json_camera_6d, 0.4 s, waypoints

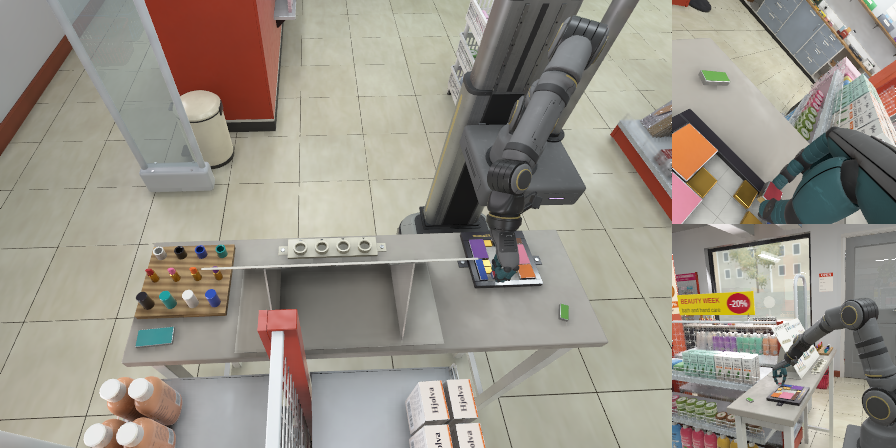R 349 106 835, -1 59 80, 2 80 -59, 5, tips 12 27 105, 13 53 106, 6 37 57. Base. Camera 1631, 1 -59 -81
{"arm": {"position": [0.349, 0.106, 0.835], "rotation": [1.000, -0.012, 0.017, 0.020, 0.805, -0.594], "gripper": 0.005, "thumb": [0.012, 0.027, 0.105], "index": [0.013, 0.053, 0.106], "middle": [0.006, 0.037, 0.057]}, "base": [0.000, 0.000, 0.000]}

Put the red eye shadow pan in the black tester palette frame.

{"arm": {"position": [0.344, 0.106, 0.839], "rotation": [0.999, -0.031, 0.034, 0.045, 0.805, -0.592], "gripper": 0.000, "thumb": [0.013, 0.032, 0.104], "index": [0.014, 0.048, 0.104], "middle": [0.006, 0.037, 0.057]}, "base": [0.000, 0.000, 0.000]}
